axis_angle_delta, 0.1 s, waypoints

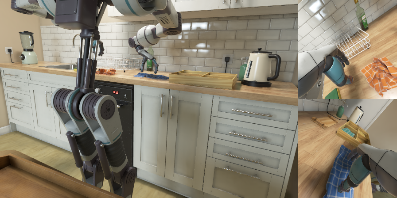R 708 112 960, 0 -2 -100, -1 -100 2, 105, tips 22 -6 153, 30 117 155, 6 123 154. L 660 594 1073, 0 1 -100, -100 0 0, 45, tips 22 -25 153, 30 -91 154, 5 -91 155. Base. Camera -654 -606 1128, 86 45 -25, 47 -88 3

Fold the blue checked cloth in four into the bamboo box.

right position: 0.3 -0.8 0.0; rotation: -0.09 0.71 0.70 0.5; gripper: 8.7; thumb: -0.1 1.0 0.0; index: 0.0 -1.0 0.0; middle: 0.0 -1.1 0.0
left position: 0.0 -0.1 0.0; gripper: 4.6; thumb: 0.0 0.0 0.0; index: 0.0 0.1 0.1; middle: 0.0 0.0 0.0
base: 0.0 0.0 0.0
